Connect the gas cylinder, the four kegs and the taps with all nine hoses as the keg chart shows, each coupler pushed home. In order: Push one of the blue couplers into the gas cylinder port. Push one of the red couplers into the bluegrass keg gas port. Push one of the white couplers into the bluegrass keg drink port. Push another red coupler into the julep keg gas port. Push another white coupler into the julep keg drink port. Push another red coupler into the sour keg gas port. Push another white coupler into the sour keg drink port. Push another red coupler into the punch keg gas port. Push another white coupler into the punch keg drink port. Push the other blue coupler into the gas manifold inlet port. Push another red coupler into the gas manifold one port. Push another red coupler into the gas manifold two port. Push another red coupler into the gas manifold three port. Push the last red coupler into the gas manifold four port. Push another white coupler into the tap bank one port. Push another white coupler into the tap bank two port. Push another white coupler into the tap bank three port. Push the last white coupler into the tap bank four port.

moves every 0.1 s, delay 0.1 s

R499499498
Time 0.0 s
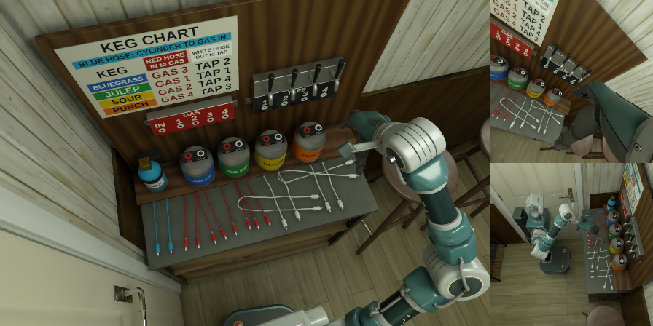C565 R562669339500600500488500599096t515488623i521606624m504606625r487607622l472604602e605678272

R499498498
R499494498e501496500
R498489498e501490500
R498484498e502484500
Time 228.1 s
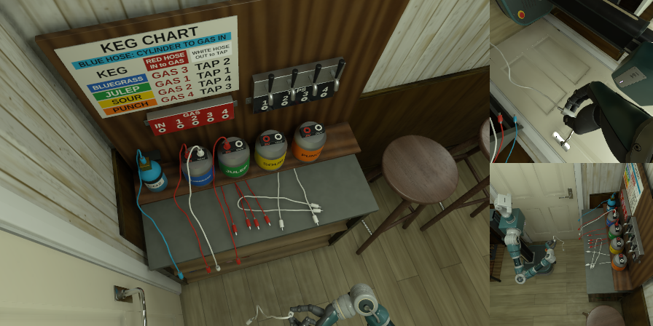C565 R537787253407523528480533407010t516534624i524558625m507559625r490543556l478542551e633790203

R500476499e501476500
R499477499e501478500
R499480499e500480499
R499479499e500480499
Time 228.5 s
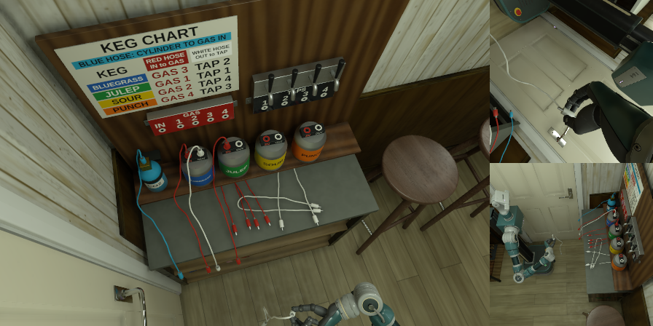C565 R538778253407523528480532407010t516534624i524558625m507559625r490543556l478542551e634781203

R499478499e500479499
R499477498e501478500
R499480498e500479499
R500480499e500479499
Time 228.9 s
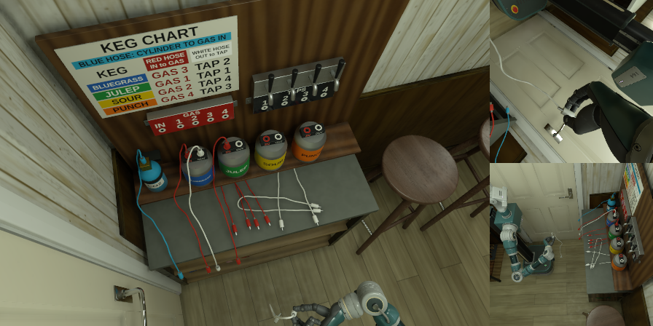C565 R538769253407523528480533407010t516534624i524558625m507559625r490543556l478542551e634772203

R499479499e500479499
R499478499e500478500
R499478499e500478499
R499478499e500477499
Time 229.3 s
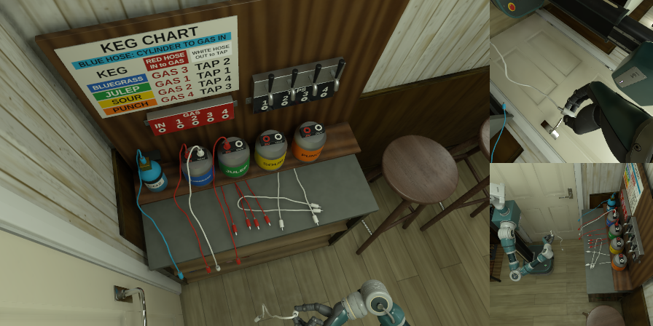C565 R538760253407523528480533407010t516534624i524558625m507559625r490543556l478542551e633763203

R499476499e501477499
R499477498t502524490e501477499
R500477499e501478499
R499478499e500478499
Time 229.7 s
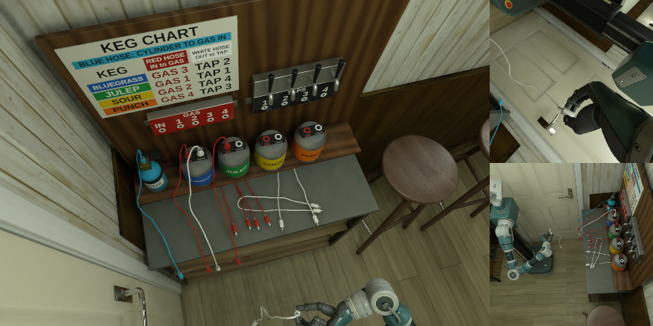C565 R538751253407523528480533407010t515534624i524558625m507559625r490543556l478542551e634754203

R499479499e500478499
R499481498e500479498
R499484498e500481497
R499488499e500486498
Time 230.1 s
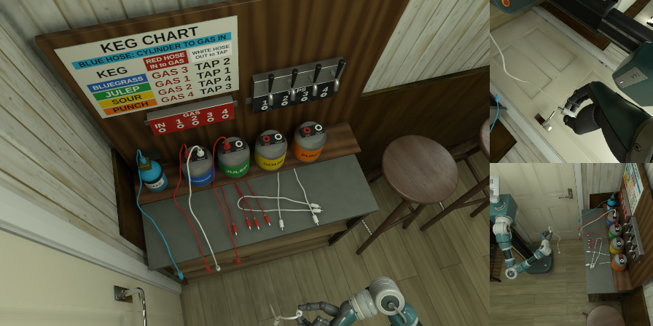C565 R538744253407523528480533407010t515534624i524558625m507559625r490543556l478542551e633745202

R499492499e500491499
hold
hold
hold
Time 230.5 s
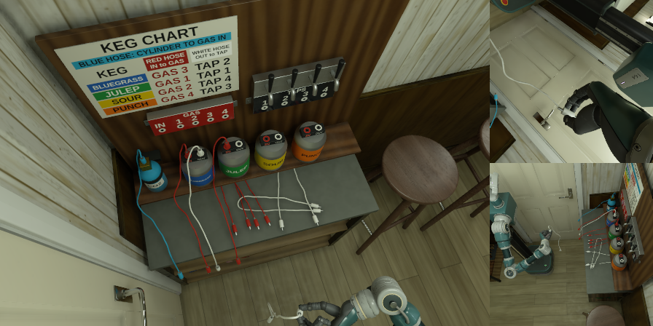C565 R538742253407523528480532407010t515534624i524558625m507559625r490543556l478542551e633743202

hold
B505498502
B514494508
B526488515
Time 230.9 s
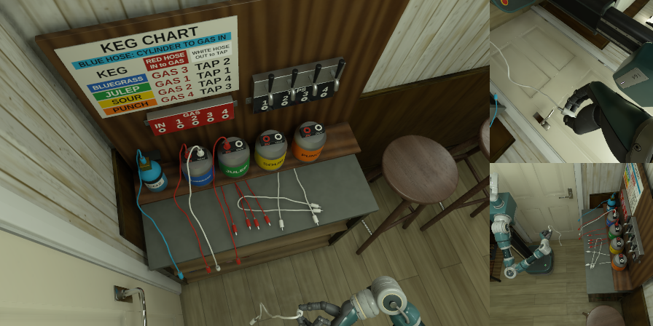C565 R537742254407523527481533407010t515534624i524558625m507559625r490543556l478542551e633743205

B537484521
B546480525
B552478528
B553477530
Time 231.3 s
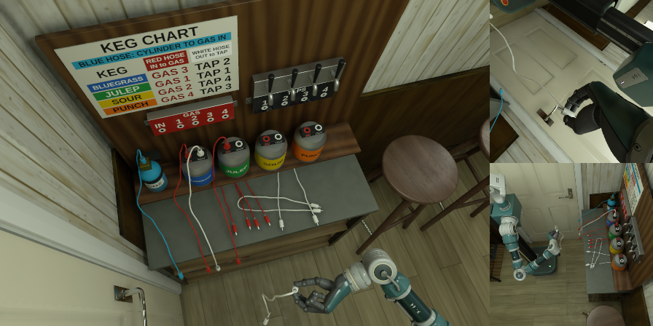C565 R534742277405523520488533406010t515534624i524558625m507559625r490543556l478542551e633743230

B552479529
B547480527
B540483523
B530487518
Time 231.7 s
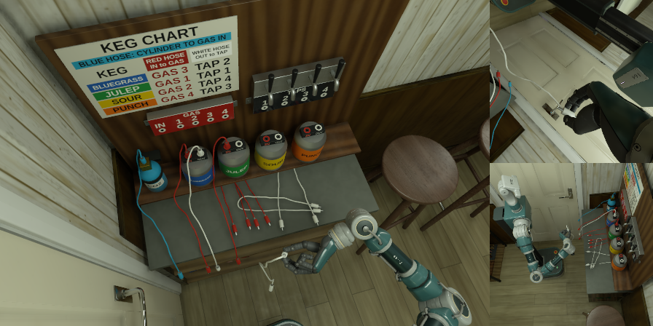C565 R528742297404523512496532405010t515534624i524558625m507559625r490543556l478542551e631743259

B519492511
hold
hold
hold
